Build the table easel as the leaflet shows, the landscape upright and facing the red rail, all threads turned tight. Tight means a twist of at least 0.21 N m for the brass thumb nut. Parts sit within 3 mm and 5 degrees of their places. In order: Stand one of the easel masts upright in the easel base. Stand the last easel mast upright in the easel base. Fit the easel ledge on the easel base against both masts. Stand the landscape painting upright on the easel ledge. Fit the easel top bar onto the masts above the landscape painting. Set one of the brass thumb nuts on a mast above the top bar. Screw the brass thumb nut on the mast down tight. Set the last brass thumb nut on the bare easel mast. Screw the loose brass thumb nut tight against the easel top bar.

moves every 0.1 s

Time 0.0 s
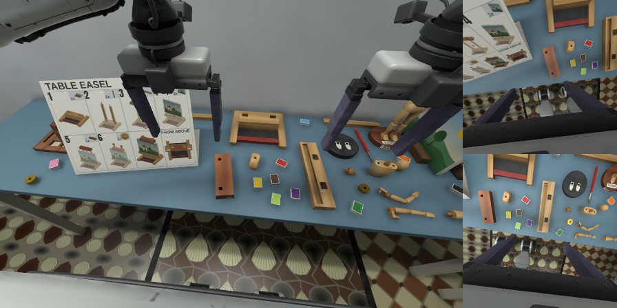C551 R566569309500600500599500490128e622514261 L476571321500600500599500489128e405520301

hold
R500497500 L500497500
R500491500e500491500 L500491500e500491500
R500483500e500482500 L500483500e500482500
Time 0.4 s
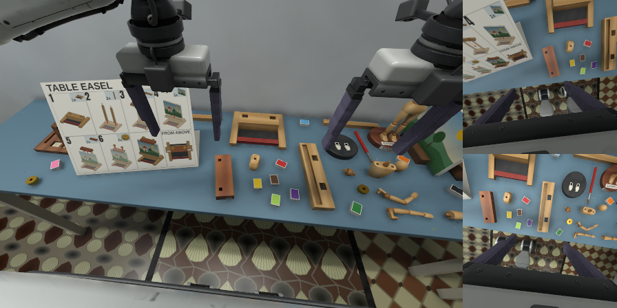C551 R566568309500600500599500490128e622515260 L476571321500600500599500489128e405521300

R500477500e500478500 L500477500e500478500
R500475500e499478500 L500475500e501478500
R500478500e499480500 L500478500e501480500
R500482500e500483500 L500482500e500482500
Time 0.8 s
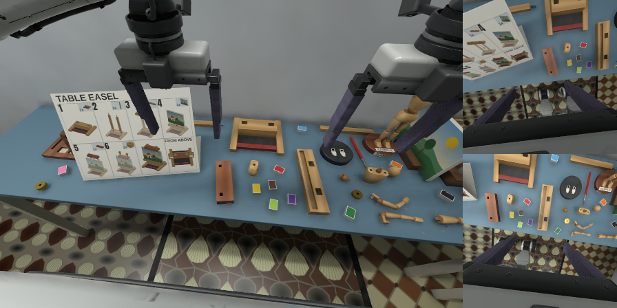C551 R566567309500600500599500490128e622514261 L476569321500600500599500489128e406520300

R500483500e500483500 L500483500e500483500
R500484500e500483500 L500484500e500483500
R500488500e501484500 L500488500e499485500
R500495500e501490500 L500494500e499490500
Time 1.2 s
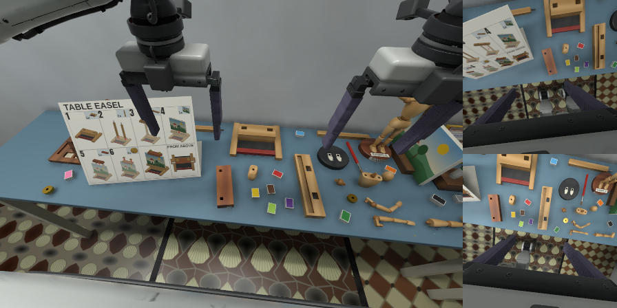C551 R566568309500600500599500490128e622514261 L476571321500600500599500489128e405520301

R500499500
hold
hold
hold
hold
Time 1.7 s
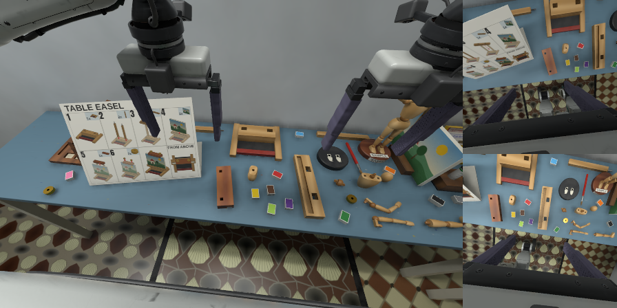C551 R566569309500600500599500490128e622514261 L476571321500600500599500490128e405519301

B501500496
L500500500 B502500488
B503500480
L501500500 B504500472
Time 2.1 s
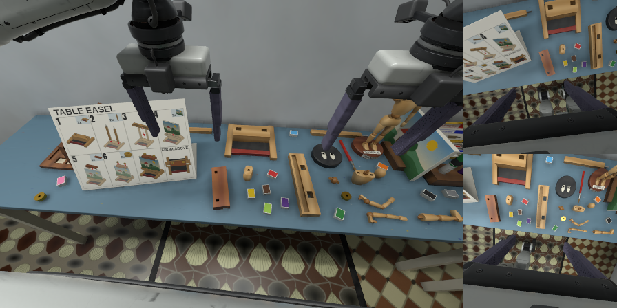C551 R566568309500600500599500490128e621514262 L476571321500600500599500490128e404519299

B505500465
R501500500 B507500457
B508499450
B509499444
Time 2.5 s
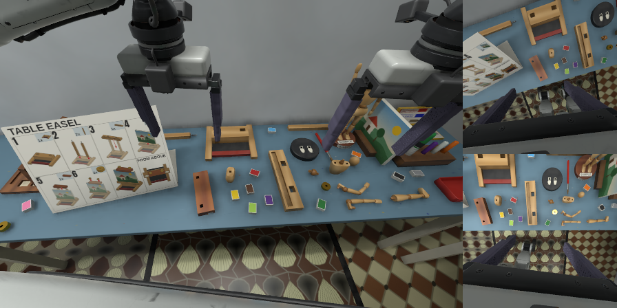C551 R566568309500600500599500490128e621514262 L476571321500600500599500489128e403519298

R501500499 L501500500 B509500439
B510500434
B511499429
B512499426
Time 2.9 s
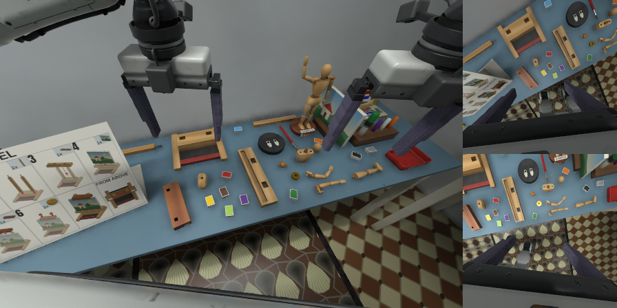C551 R566568309500600500599500490128e621514263 L476571321500600500599500489128e403519297

B512499423
L501500500 B512499421
B512499420
B513499419
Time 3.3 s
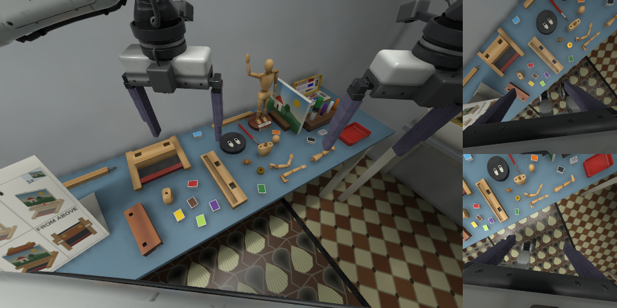C551 R566568309500600500599500490128e621514263 L476571321500600500599500489128e403519297

B513499420
B512499421
B511499424
B511499427
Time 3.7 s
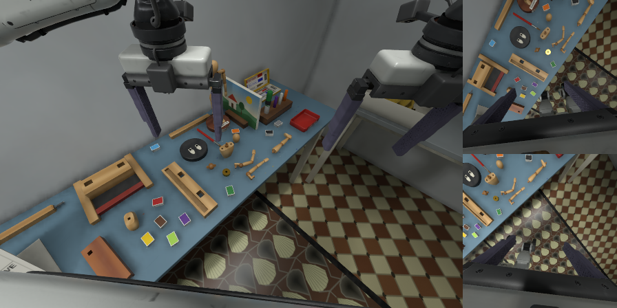C551 R566568309500600500599500490128e621514263 L476571321500600500599500489128e403519298

B511500430
B510500435
L499499500 B509500440
B509499446
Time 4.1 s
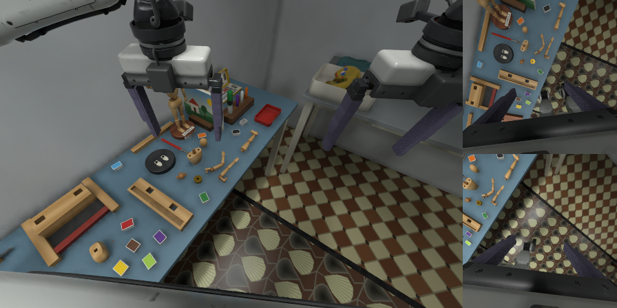C551 R566568309500600500599500490128e621514262 L476571321500600500599500489128e404519298

B508499452
B506500460
R499500500 B505500467
L499500499 B504500474
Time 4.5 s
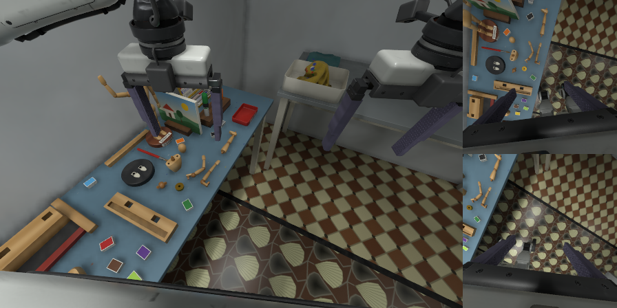C551 R566568309500600500599500490128e622514261 L476571321500600500599500489128e405519300

B503500482
R499500501 L499500500 B501500491
hold
hold
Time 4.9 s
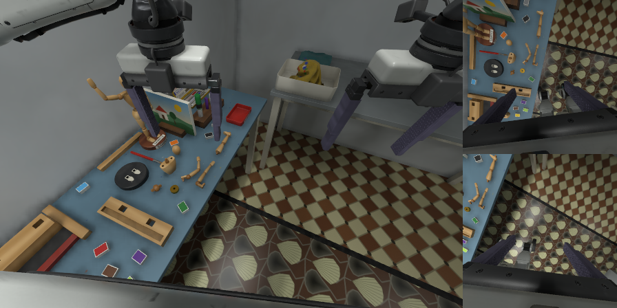C551 R566568309500600500599500490128e622514261 L476571321500600500599500490128e405519301

hold
hold
L497505500499499499464
L492512499497497498500
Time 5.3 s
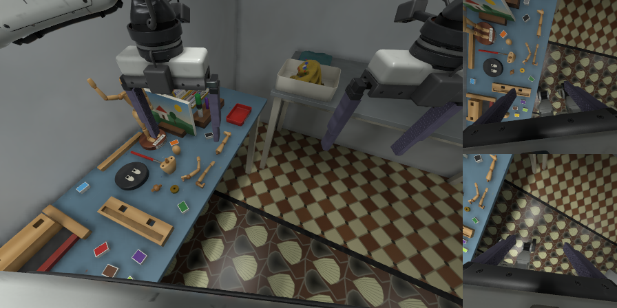C551 R566568309500600500599500490128e622514261 L475572321501600499600499491127e404520300

L486521499495494497500
L482527499493491497500
L479531499493488496500
L478533499493486496500
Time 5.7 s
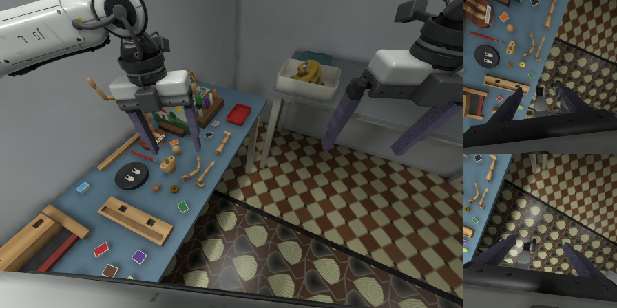C551 R566568309500600500599500490128e622514261 L467585321507599489600493507092e396528296

L479531499494484498500
L482528500495483499500
L484525500495482500500
L484522500496482500500
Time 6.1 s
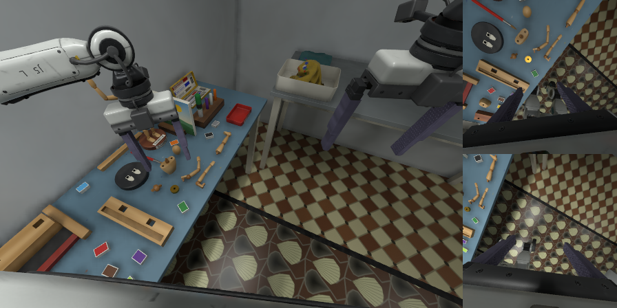C551 R566568309500600500599500490128e622514261 L459597321513598483594494534092e388535291

L486520500497482500500
L487519500496482501500
L488518500496482501500e491503491
L489518501496481501500
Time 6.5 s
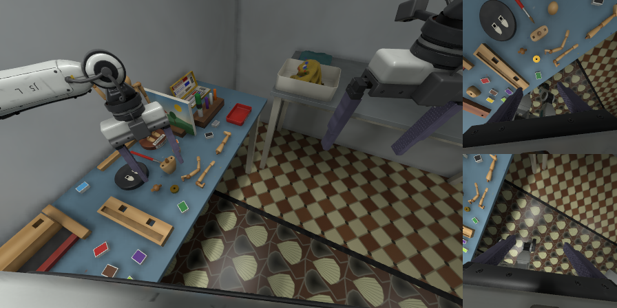C551 R566568309500600500599500490128e622513261 L453605321517597482581497559092e383537286

L488518501496481501500
L487519500497482501500
L485520501497482501500
L484519502496482501500
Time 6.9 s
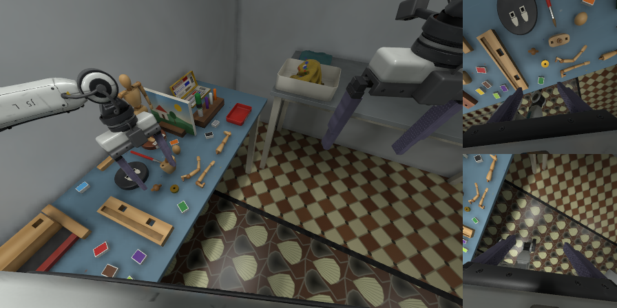C551 R566568309500600500599500490128e622513261 L447614321520596482560502580092e380540282

L481515504497482502500
L480510506497482502500
L479503509497482502500
L480497511497482503500
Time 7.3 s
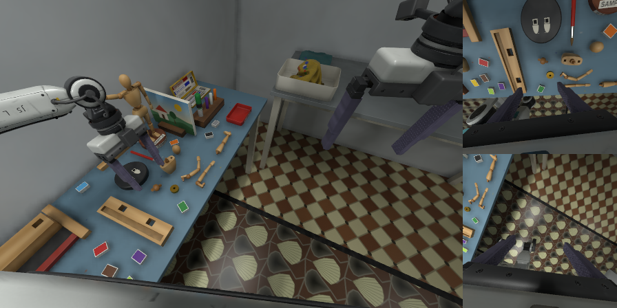C551 R566568309500600500599500490128e622513261 L438617325522596483536508593092e377541278

L481493512498482503500
L482492511498482503500
L482492511498482503500
L482492512498481503500
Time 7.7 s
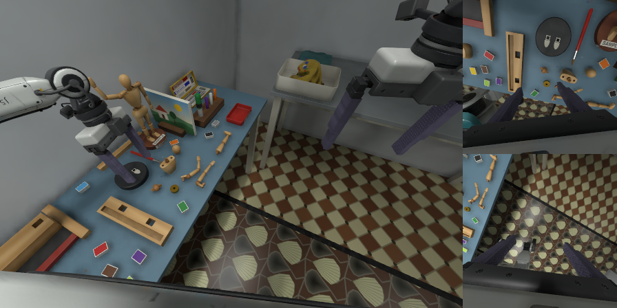C551 R566568309500600500599500490128e622513261 L430613330523596486508513599092e375539276

L481491512498481503500e498492498
L479491513498482503500
L477490514498482503500
L475490515498482504500
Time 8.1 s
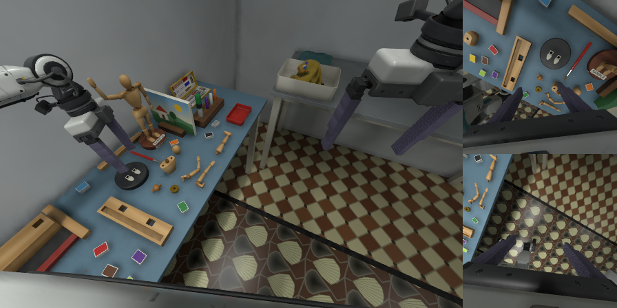C551 R566568309500600500599500490128e622513261 L420609336522597489478516596092e375537275

L475489516498482504500
L476490515499482504500
L477491514499482505500
L478491513499482505500
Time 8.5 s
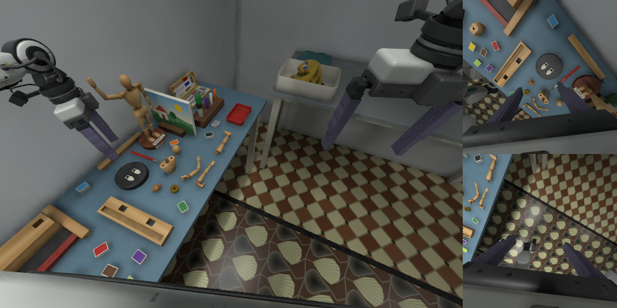C551 R566568309500600500599500490128e622514261 L409605343518598492451516586092e375536276

L480492512499482505500
L481493511500482505500
L480492512500483505500
L479491512500482505500
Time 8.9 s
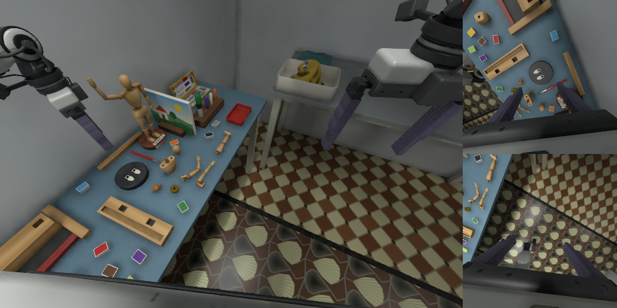C551 R566568309500600500599500490128e622514261 L400601348513599496428512569092e376534277

L478491513500482506500
L477491514500482506500
L476492515501483506500
L475495515501484505500
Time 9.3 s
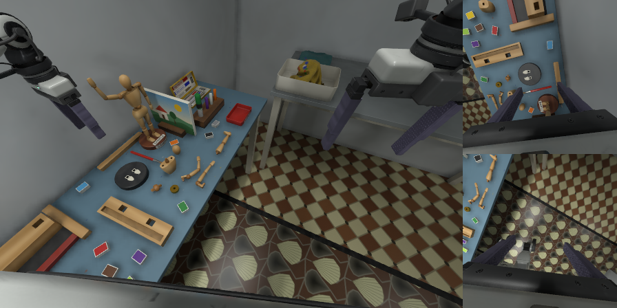C551 R566568309500600500599500490128e622514261 L390598355505600499412505547092e378532280

L477504513501486505500
L482515512501490504500
L488530510501494502500
L493542508500497501500
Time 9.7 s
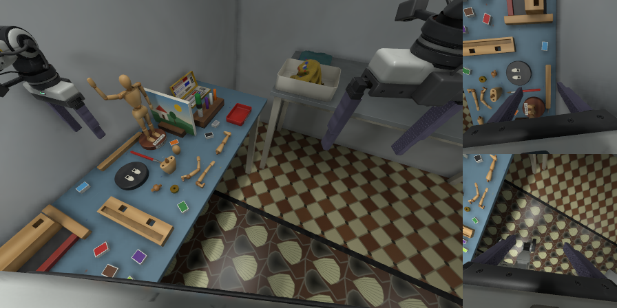C551 R566568309500600500599500490128e622513261 L383607359501600500406501534092e381535284

L496550507500499501500
L498553506
L498552505
L498549505
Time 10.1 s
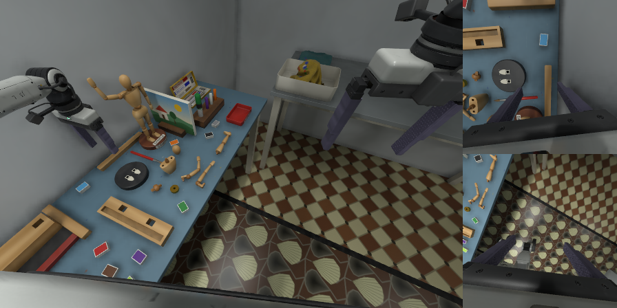C551 R566568309500600500599500490128e622513261 L382630362500600499406500533092e387544289

L499541504
L500532503
L499522502
L499513501
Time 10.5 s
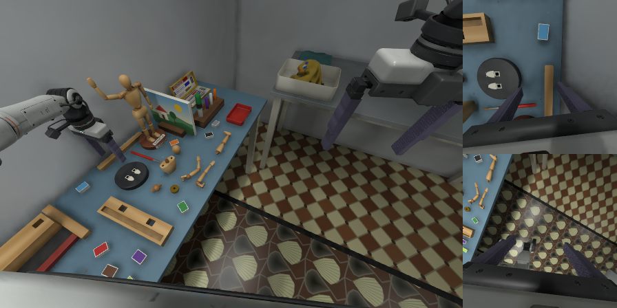C551 R566568309500600500599500490128e622514261 L382643363500600500406500534092e394552293

L500505500
hold
hold
hold
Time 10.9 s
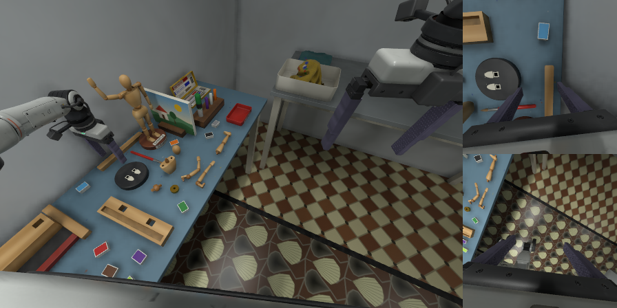C551 R566568309500600500599500490128e622514261 L382644363500600500406500534092e394553293

L500504501500500500494
L500508502500501500500
L501512502
L500513502
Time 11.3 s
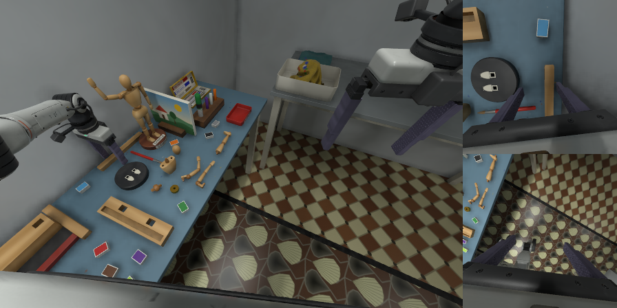C551 R566568309500600500599500490128e622514261 L382648364500600500406500534086e397555294

L500512501
L500508500
L500504500
hold
